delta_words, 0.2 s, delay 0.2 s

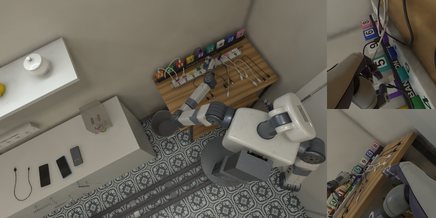R 482 1415 453, -92 -2 40, 40 -1 92, 96, tips 15 -12 123, 21 106 124, 4 106 125, -13 107 122, -28 104 102. L 126 1358 813, -53 38 76, -82 3 -58, 4, tips 18 -33 106, 18 -59 108, 6 -45 63, -10 -43 56, -22 -42 51. Base. Camera 2256, -13 94 32, 99 13 0

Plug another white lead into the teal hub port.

R right 0r500500500 L down 1 tipaway 0 close 4t500496498i501504498m500500500r500500500l501501501
